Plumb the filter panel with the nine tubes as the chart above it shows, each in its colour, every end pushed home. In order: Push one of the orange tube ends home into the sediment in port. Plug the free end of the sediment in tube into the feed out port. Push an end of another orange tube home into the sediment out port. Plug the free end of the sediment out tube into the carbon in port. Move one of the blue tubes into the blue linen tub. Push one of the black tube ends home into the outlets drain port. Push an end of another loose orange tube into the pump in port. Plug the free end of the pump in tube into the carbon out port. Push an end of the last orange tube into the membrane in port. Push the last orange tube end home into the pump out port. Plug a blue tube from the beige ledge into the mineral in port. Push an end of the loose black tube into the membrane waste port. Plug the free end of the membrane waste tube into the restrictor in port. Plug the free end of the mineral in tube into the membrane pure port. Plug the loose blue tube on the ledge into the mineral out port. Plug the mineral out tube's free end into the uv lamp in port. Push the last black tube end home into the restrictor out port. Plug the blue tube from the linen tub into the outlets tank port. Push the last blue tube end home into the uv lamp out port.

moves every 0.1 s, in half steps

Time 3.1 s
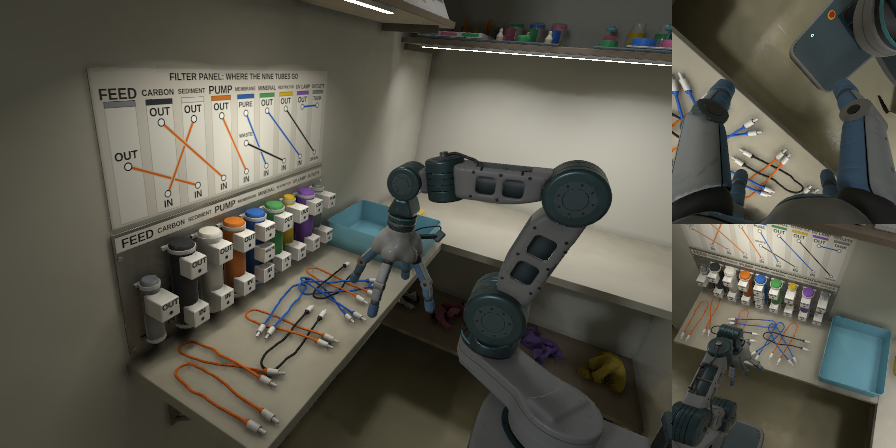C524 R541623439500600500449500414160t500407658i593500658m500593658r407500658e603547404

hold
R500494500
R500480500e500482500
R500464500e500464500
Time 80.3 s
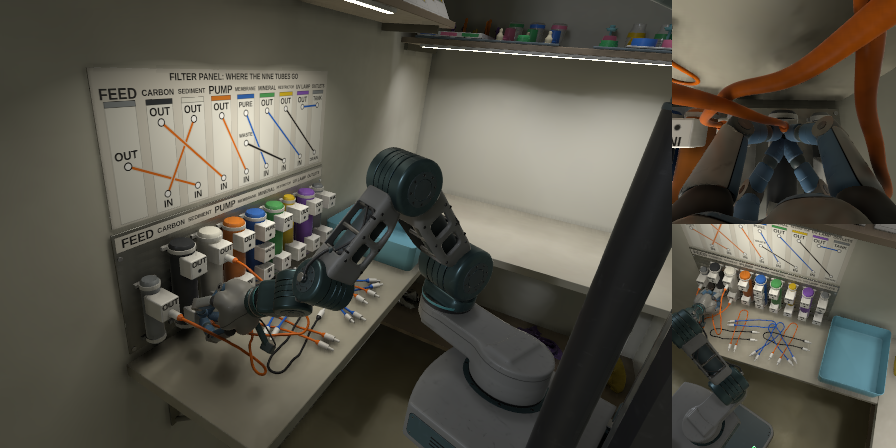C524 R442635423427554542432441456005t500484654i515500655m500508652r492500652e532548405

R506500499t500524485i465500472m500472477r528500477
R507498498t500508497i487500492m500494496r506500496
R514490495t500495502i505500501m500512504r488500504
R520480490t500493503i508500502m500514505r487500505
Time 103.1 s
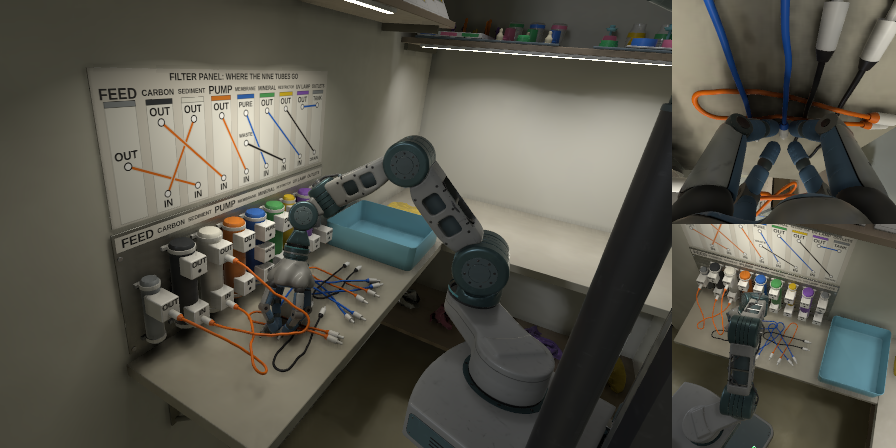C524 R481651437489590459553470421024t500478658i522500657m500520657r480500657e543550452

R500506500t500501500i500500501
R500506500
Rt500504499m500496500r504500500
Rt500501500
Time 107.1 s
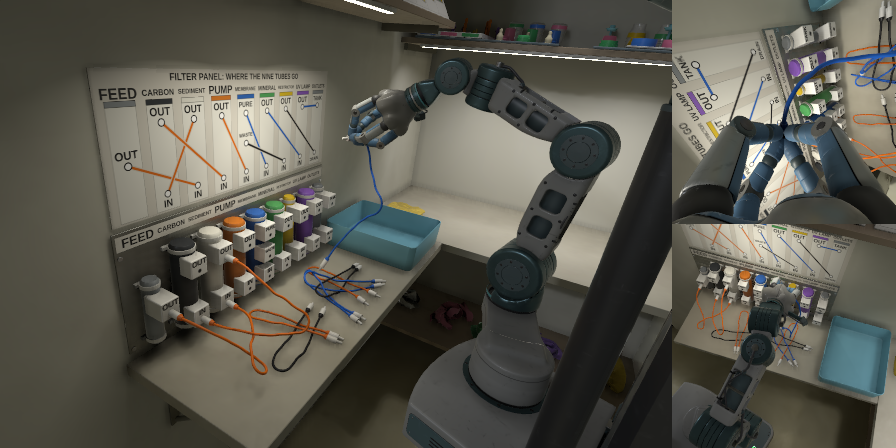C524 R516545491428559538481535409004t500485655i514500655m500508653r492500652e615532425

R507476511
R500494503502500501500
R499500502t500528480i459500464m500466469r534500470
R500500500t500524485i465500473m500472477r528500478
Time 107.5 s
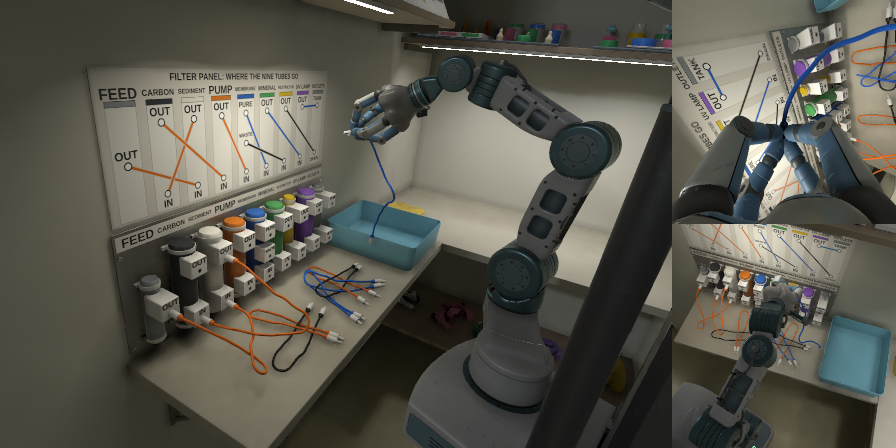C524 R516544492428557539480536409004t500485655i514500655m500508653r492500652e615532425

Rt500523485m500473478r527500478
hold
hold
hold
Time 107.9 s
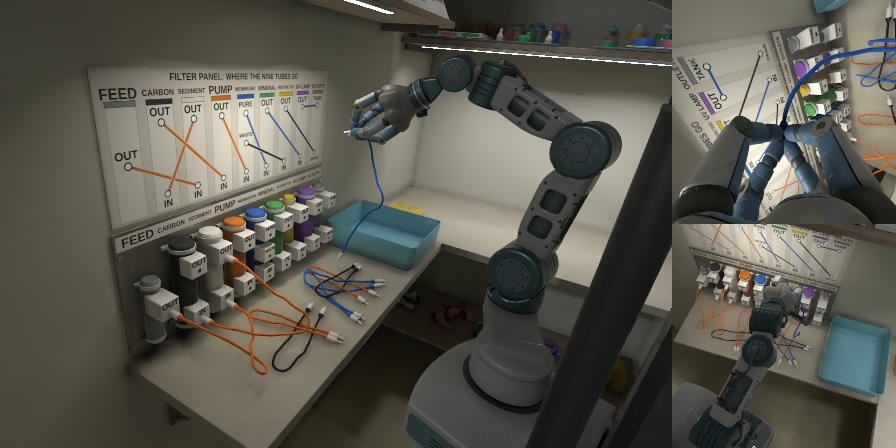C524 R516544492428557539480536409004t500485655i514500656m500508653r492500653e615532425

hold
hold
hold
hold
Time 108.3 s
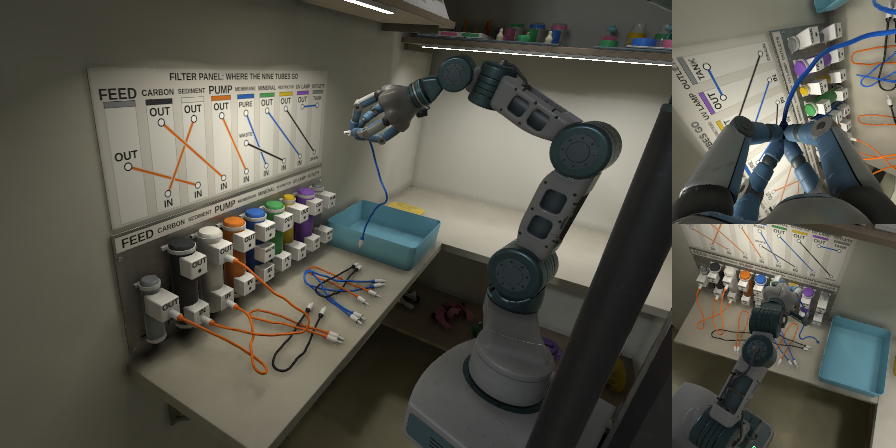C524 R516544492428557539480536409004t500485655i514500656m500508653r492500653e615532425

hold
hold
hold
hold
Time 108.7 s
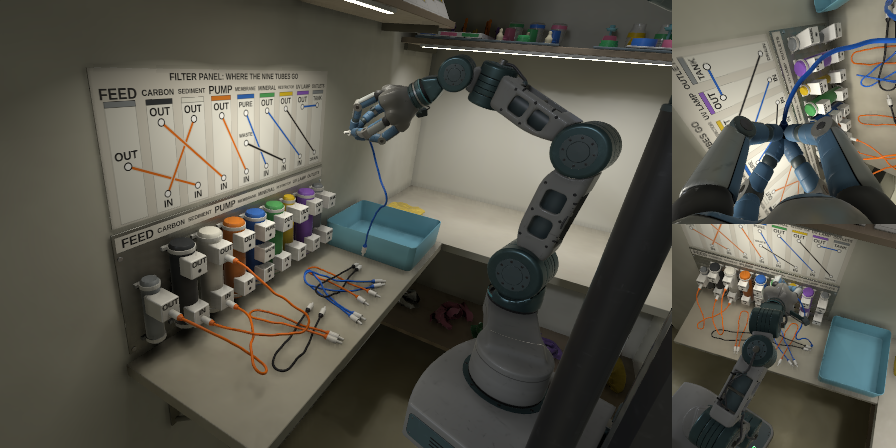C524 R516544492428557539480536409004t500485655i514500656m500508653r492500653e615532425

hold
hold
hold
hold
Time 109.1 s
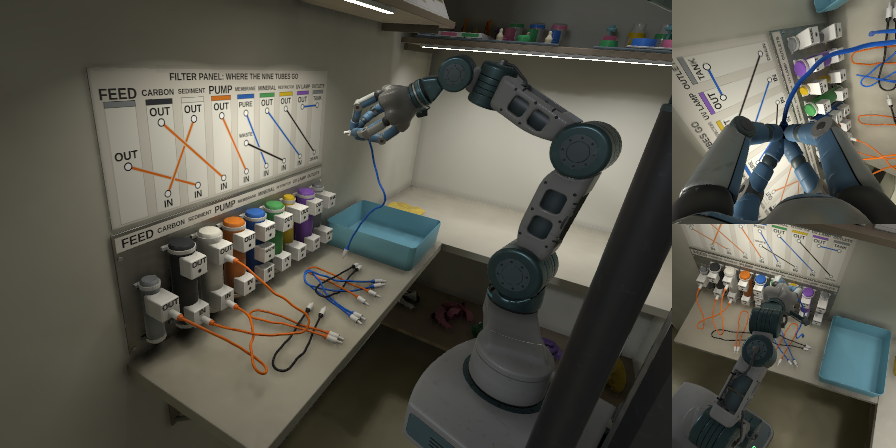C524 R516544492428557539480536409004t500485655i514500656m500508653r492500653e615532425

hold
hold
hold
hold
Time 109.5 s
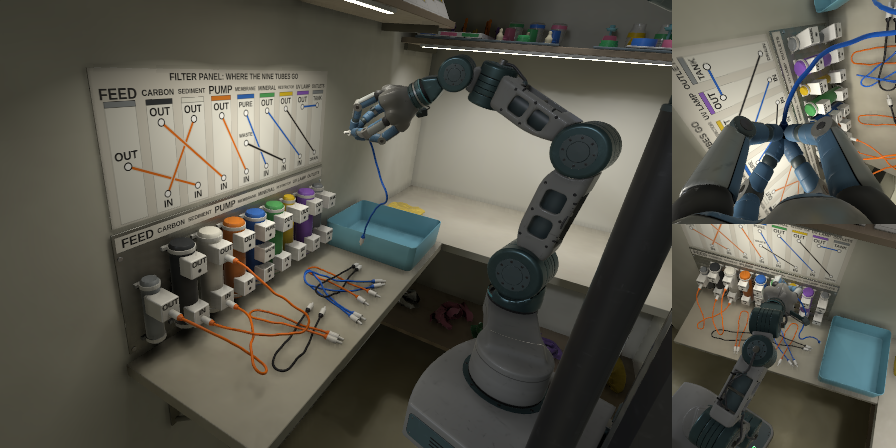C524 R516544492428557539480536409004t500485655i514500656m500508653r492500653e615532425

hold
hold
hold
hold
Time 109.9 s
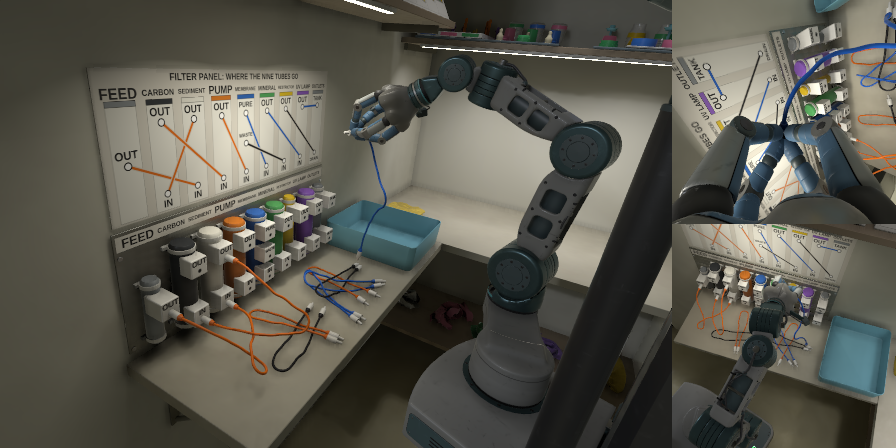C524 R516544492428557539480536409004t500485655i514500656m500508653r492500653e615532425

hold
hold
hold
hold
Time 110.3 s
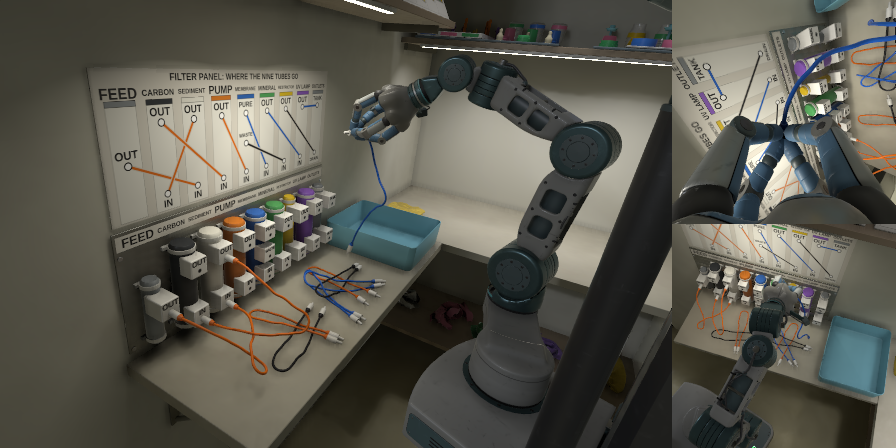C524 R516544492428557539480536409004t500485655i514500656m500508653r492500653e615532425

hold
hold
hold
hold
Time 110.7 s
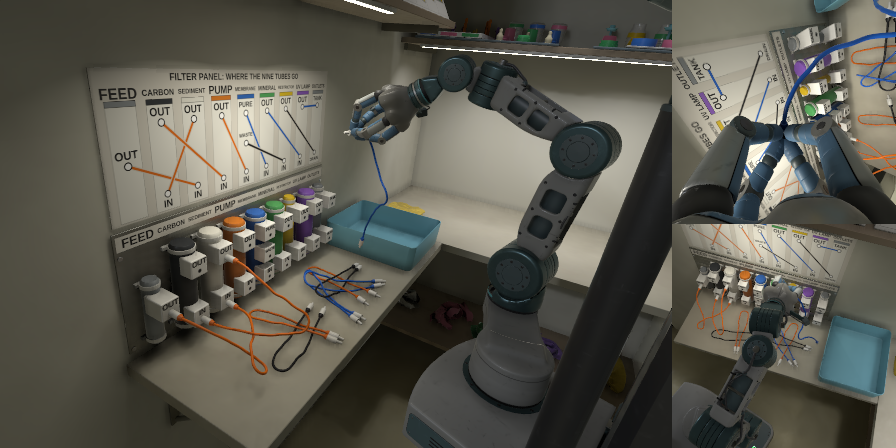C524 R516544492428557539480536409004t500485655i514500656m500508653r492500653e615532425

hold
R508498516499506502500
R519496535496512502500
R535494563493522502500
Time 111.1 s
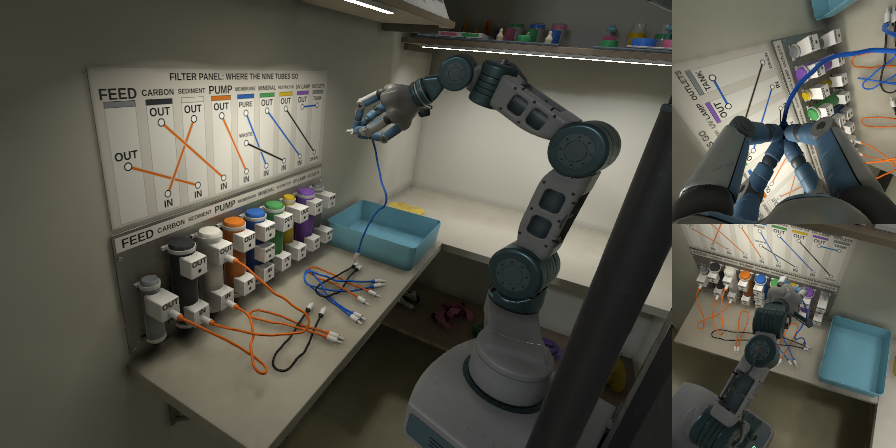C524 R519543497430558542474534410004t500485655i514500656m500508653r492500653e614532425

R546492587490530503500
R554488603491536505500
R558488608491538508500
R561492608491538511500t500525484i463500471m500470476r529500476
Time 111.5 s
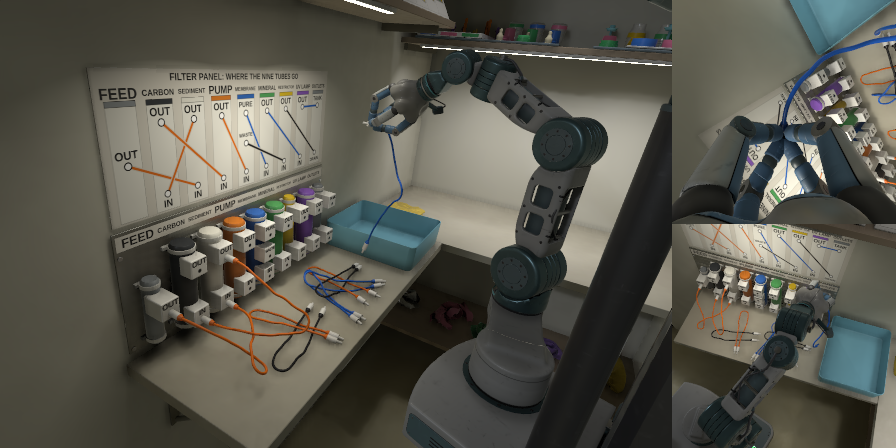C524 R531541519439558554450526417004t500485655i514500656m500508653r492500653e610531431

R561498608491538511500t500528480i460500465m500466470r533500470
R559506609490536510500t500530477i456500460m500463465r537500465
R556516610488536509500t500528480i460500465m500467470r533500470
R558522608487536510500t500530477i456500459m500463465r536500465e488512561
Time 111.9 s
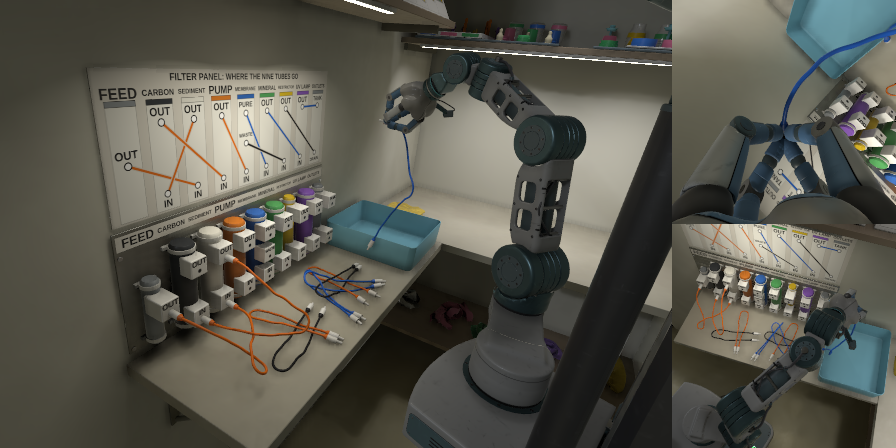C524 R544543542451560564428514432004t500485655i514500655m500508653r492500652e606532441

R556524607489536511500t500532476i455500457m500462463r538500463e488516564
R557526605490536513500e484520566
R553530602489536514500e482522565
R541546585482538516500e482522559
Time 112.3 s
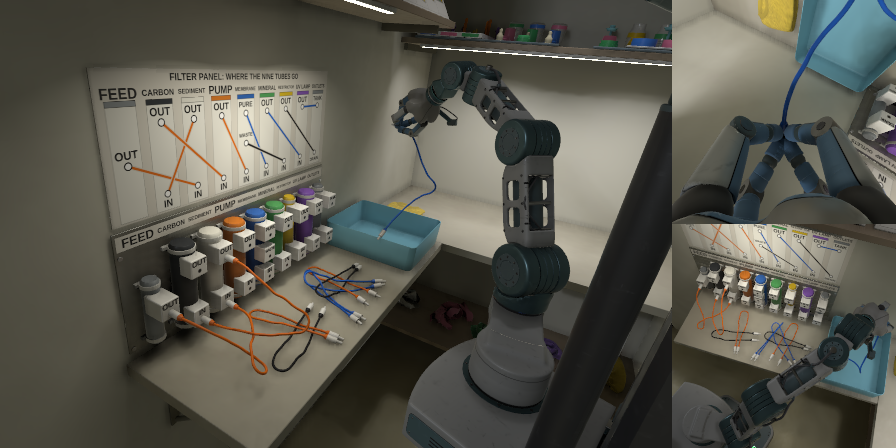C524 R556550564463562569412501452004t500485655i514500655m500508653r492500652e603537456

R529564563477538520500e483520548
R511588534468540521500e484518533
R499608514462542523500t500530478i457500460m500464466r536500466e482516526
R492618501459542524500t500526482i462500468m500469473r531500473
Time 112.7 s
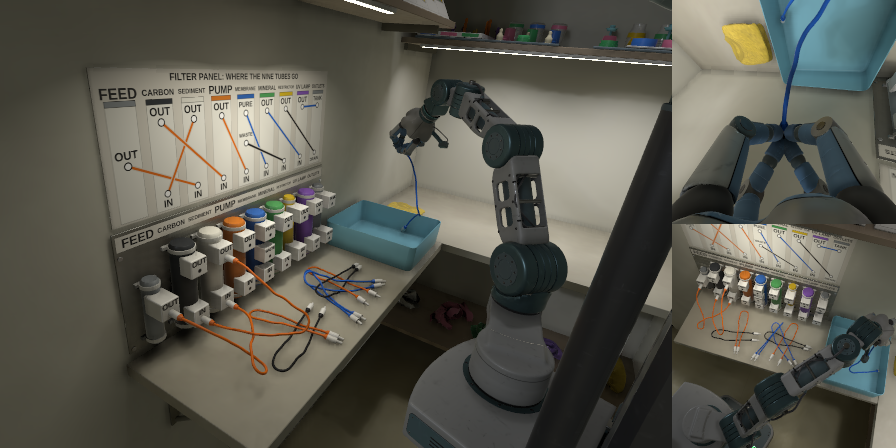C524 R558570571471573562404477483004t500485655i514500655m500508653r492500652e600541464

R488624499457544522500t500527481i460500466m500467471r533500471
R490624497457548520500t500530478i456500460m500463465r536500466
R491624498458548518500t500532476i455500457m500462462r538500463
R490622503465542513500
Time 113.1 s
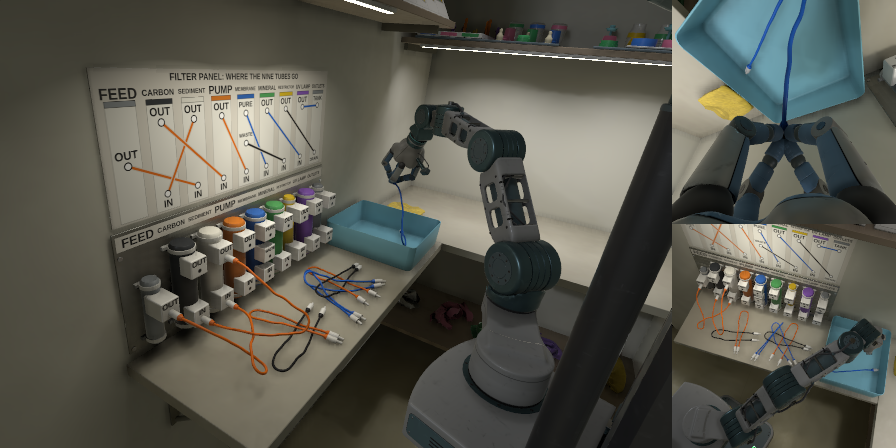C524 R556597570478586546410464525004t500485655i514500655m500508653r492500652e595545471

R493620509474536508500
R493618515484526501500
R496614518494518495500e476536527
R498612522499512494500e478538528
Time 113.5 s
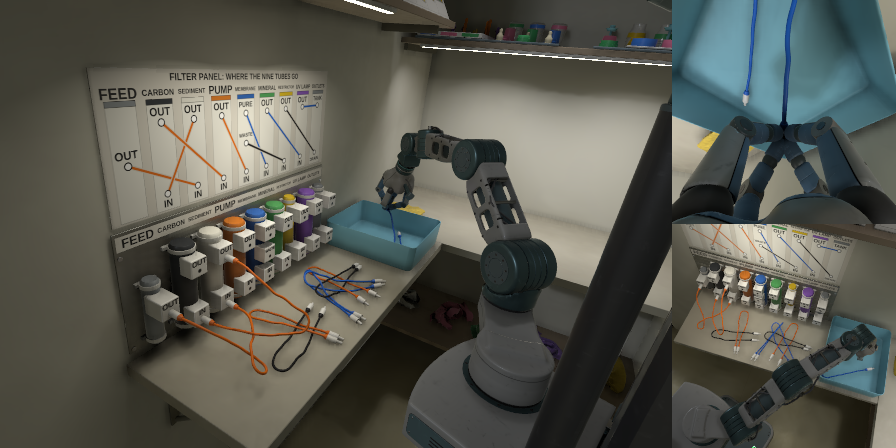C524 R555622573485591540416467544003t500485655i514500655m500508653r492500652e589553479

R498612522502510494500e478542528
R497604520502508494500
R496590518502506494500
R499570512502504497500
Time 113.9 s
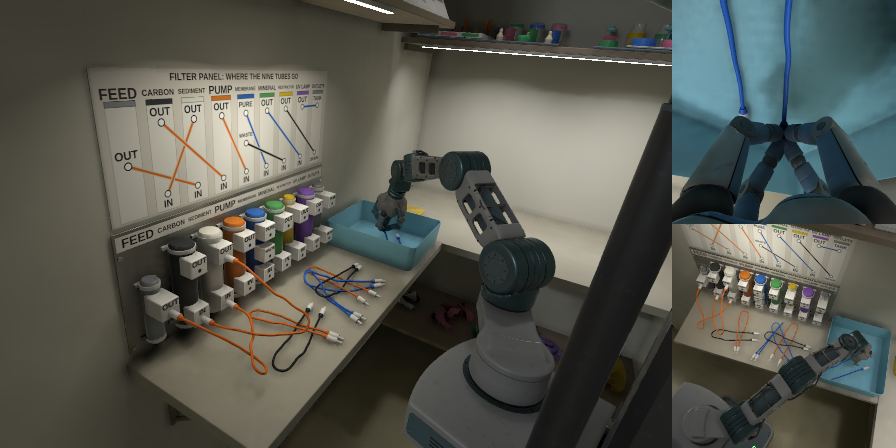C524 R555643578491591541418470549003t500485655i514500655m500508653r492500652e584562485

R499554504
R502534501
R500520500t500528480i459500464m500466470r534500470
Rt500523484i465500472m500472477r528500477
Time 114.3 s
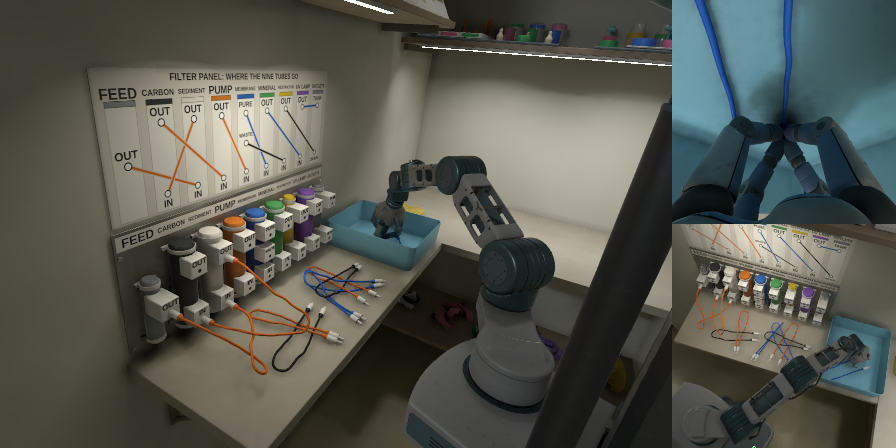C524 R555650578491591542418470549004t500485655i514500655m500508653r492500652e583565487

Rt500521487i468500477m500475481r524500481
R500502500t500517490i473500482m500480486r520500486
Rt500514493i477500486m500484490r516500490
Rt500518490i472500481m500479485r521500485
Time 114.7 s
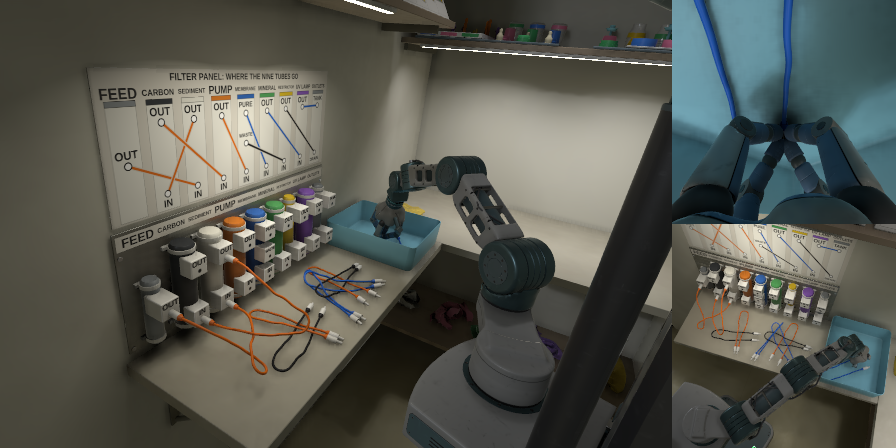C524 R555650578491590542418470549005t500485655i514500656m500509653r491500653e583565487

R500502500t500516491i475500483m500482487r518500487
Rt500505497i489500493m500495496r505500496
Rt500494501i505500500m500510503r489500503
Rt500490502i511500502m500516504r484500504
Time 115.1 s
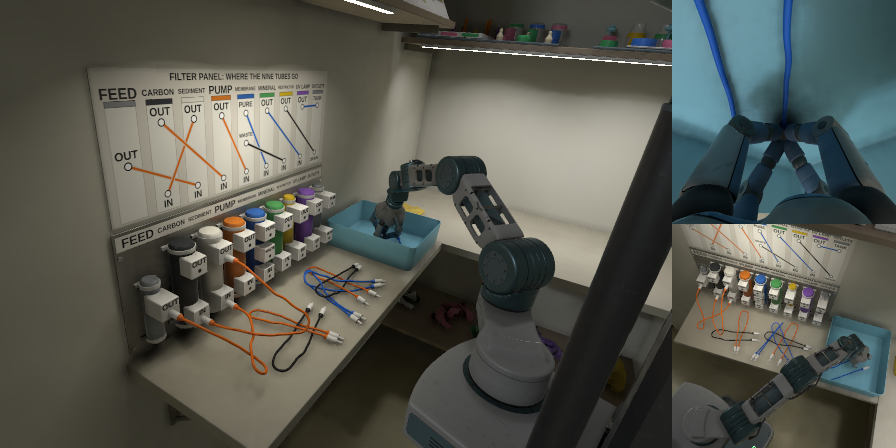C524 R555650578491590542418470549011t500483655i516500655m500513654r487500654e583565487

Rt500489502i513500502
Rt500490502i512500502
Ri507500502r496500501
Rt500494502
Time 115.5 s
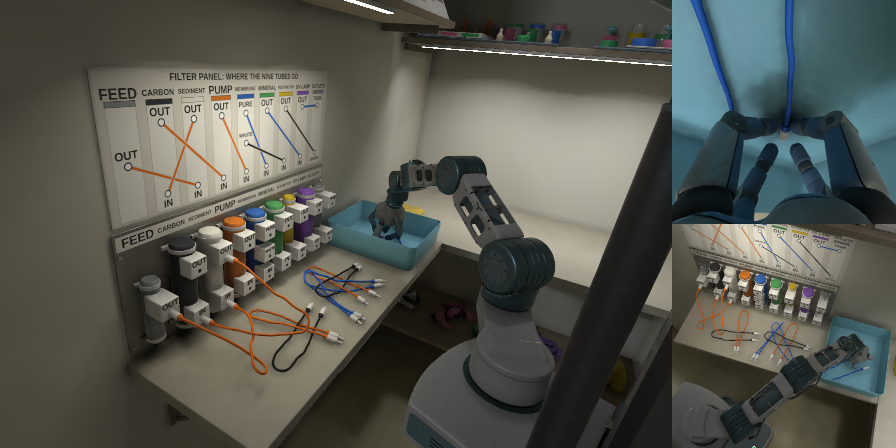C524 R555650578491590542418470548032t500474657i526500657m500525657r475500657e583565487

Rt500497501i502500501m500498500r502500500
Rt500506498i490500496m500488495r511500495
Rt500513494i480500490m500479490r521500490
Rt500515493i478500488m500478488r522500488
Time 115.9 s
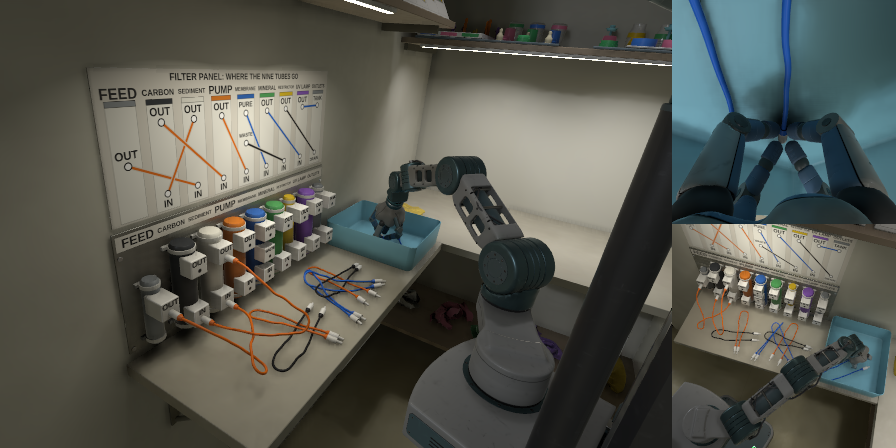C524 R555651578491591541418470549012t500481654i516500653m500512652r488500651e583565487

R500494500t500495503i507500504m500510504r490500504
R500486500t500492504i512500506
R496476495t500491504i514500506
R491462485t500496502i507500503
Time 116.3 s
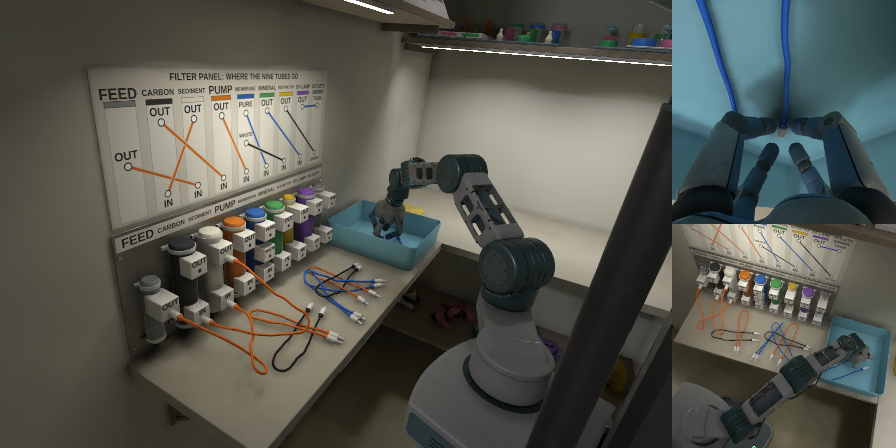C524 R555647577491591542418470549032t500473658i527500658m500524657r476500657e583564487

R481444465498500499500t500505499i494500498m500496499r504500499
R471430442t500518492i473500487m500477489r523500489
R459424422497502498500t500508497i489500496m500492497r508500497
R453420410t500517491i475500485m500477486r523500486
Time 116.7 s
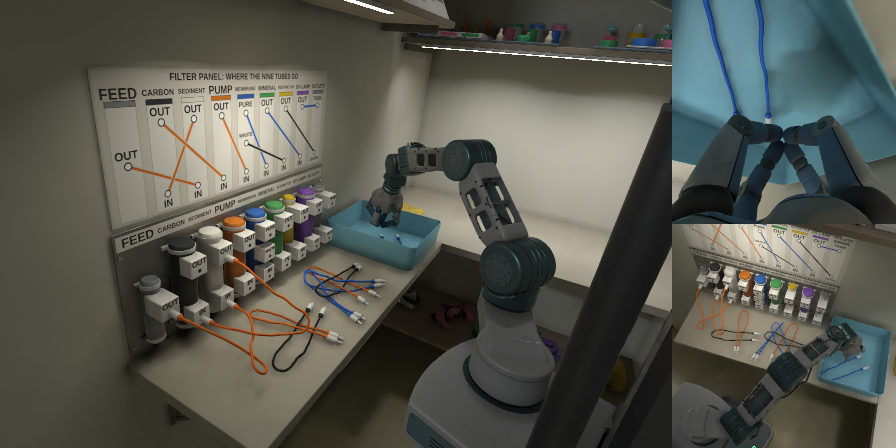C524 R548632564492591541418471549008t500485654i512500652m500512652r488500652e583553477

R450420405497500498500t500499501i500500501m500500501r499500501e496448431
R450422405497500498500t500508496i487500493m500486493r513500493
R449434402494506498500t500491505i510500506m500510505r489500506
R444454396493512499500t500494503i506500503m500506503r493500504
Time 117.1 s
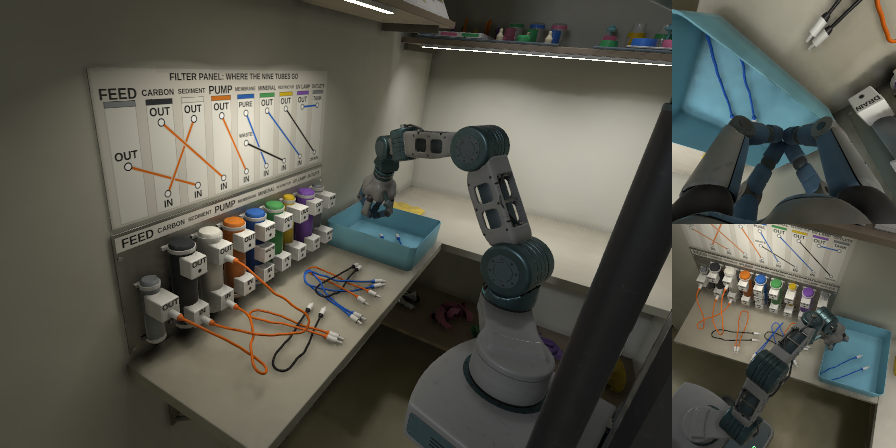C524 R538617544494592539419473552010t500484655i513500654m500513654r487500653e582543462

R441472391492518501500t500493504i508500504m500507504r492500505
R439486387490524503500t500510495i485500492m500484492r515500492
R437498382489528501500t500525485i466500475m500465475r535500475
R437502382489530501500t500499502i504500503m500504503r497500503
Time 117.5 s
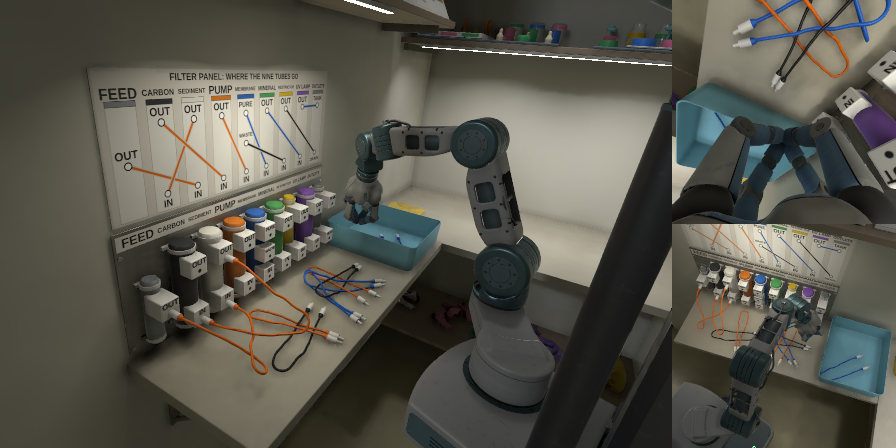C524 R525615519499594534430475567002t500489653i509500652m500510653r491500652e577538452

R437504382490530503500t500496502i503500502m500501501r498500502
R438510384492528501500t500491504i510500505m500509504r490500505
R440526388493524499500t500496502r493500503e461508475
R443546395493520499500
